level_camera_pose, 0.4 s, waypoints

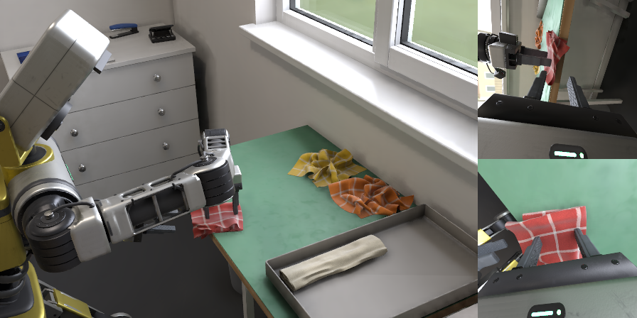R -89 859 1205, 0 100 0, 98 0 19, 64. L -217 865 1180, 95 25 19, -24 97 -5, 42. Base. Camera 875, -3 50 86, 100 5 0
R478715551500600500598500519064 L446716545595525519476597495042 B500500500

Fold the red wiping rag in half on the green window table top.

L459718546
